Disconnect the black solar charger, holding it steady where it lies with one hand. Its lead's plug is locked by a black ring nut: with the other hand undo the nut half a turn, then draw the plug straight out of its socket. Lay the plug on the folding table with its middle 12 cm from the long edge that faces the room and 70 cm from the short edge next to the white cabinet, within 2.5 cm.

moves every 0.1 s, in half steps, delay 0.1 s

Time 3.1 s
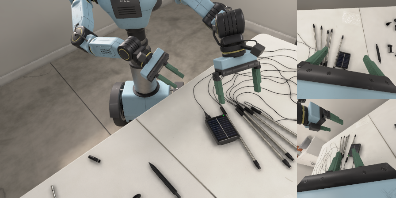C547 R509639394577538450437542435034e410631469 L551635366515587452404500471110e552619459

R500546498e500544500 L500546500e500544500
R500544500e500542500 L500542500e500542500
R500538500e500540500 L500536500e498538500
R500538500e500540500 L500538500e498538500
R500540500e500540500 L500540500e500540500
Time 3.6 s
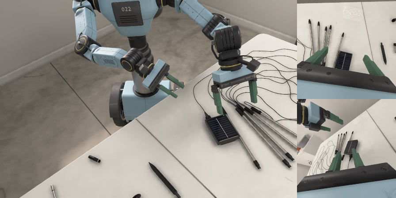C547 R509651394577538449437542435034e410643469 L551647366515587452404500471110e553631459

R500538500e500540500 L500540500e500540500
R500540500e500540500 L500540500e500540500
R500540500e500540500 L500540500e500540500
R500540500e500540500 L500540500e500540500
R500540500e500540500 L500540500e500540500
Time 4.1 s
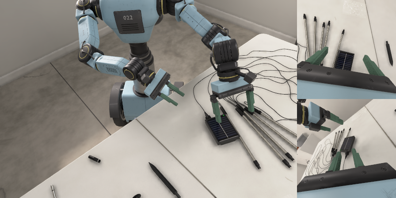C547 R509662394577538450437542435034e410654469 L551659366515587452404500471110e553642459

R500538500e498538500 L500538500e500538500
R500540500e500540500 L500540500e500540500
R500540500e500540500 L500538500e500540500
R500542500e500542500 L500540500e500540500
R500536500e500540500 L500536500e498538500
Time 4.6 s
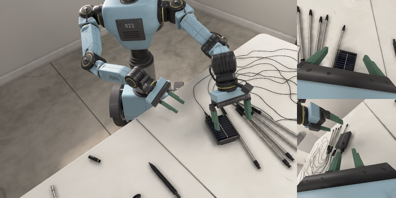C547 R509673394577538450437542435034e410665469 L551670366515587452404500471110e553653459

R500528500e498534498 L500528500e496534497
R500514500e498518498 L500516500
hold
R500498500
L500502500
